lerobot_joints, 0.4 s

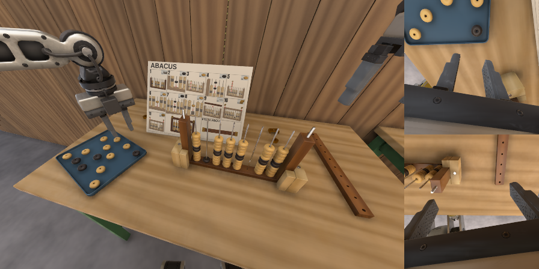R joints 141 64 -111 101 -63 111 -142, 370 -330 286, 0 0 -100, 0 -100 0, 110. L joints 124 51 -119 102 -70 84 -92, 439 251 144, 0 0 -100, 67 -74 0, 35. Torso joints 319. Base. Head 1 41. Camera 124 2 401, 76 1 -66, 2 -100 0
{"right_j1.pos": 141.2, "right_j2.pos": 63.6, "right_j3.pos": -111.1, "right_j4.pos": 101.0, "right_j5.pos": -63.2, "right_j6.pos": 110.6, "right_j7.pos": -141.9, "right_grip.pos": 100, "left_j1.pos": 123.7, "left_j2.pos": 50.6, "left_j3.pos": -119.2, "left_j4.pos": 102.5, "left_j5.pos": -70.3, "left_j6.pos": 84.0, "left_j7.pos": -92.4, "left_grip.pos": 32, "t1.pos": 319.3, "forward.pos": 0.0, "left.pos": 0.0, "turn_left.pos": 0.0, "pan.pos": 1.1, "tilt.pos": 40.9}

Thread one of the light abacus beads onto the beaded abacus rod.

{"right_j1.pos": 141.2, "right_j2.pos": 63.6, "right_j3.pos": -111.1, "right_j4.pos": 101.0, "right_j5.pos": -63.2, "right_j6.pos": 110.6, "right_j7.pos": -141.9, "right_grip.pos": 100, "left_j1.pos": 118.0, "left_j2.pos": 61.0, "left_j3.pos": -122.6, "left_j4.pos": 99.6, "left_j5.pos": -78.4, "left_j6.pos": 80.5, "left_j7.pos": -103.8, "left_grip.pos": 32, "t1.pos": 319.3, "forward.pos": -0.1, "left.pos": 0.0, "turn_left.pos": 0.0, "pan.pos": 1.1, "tilt.pos": 40.9}
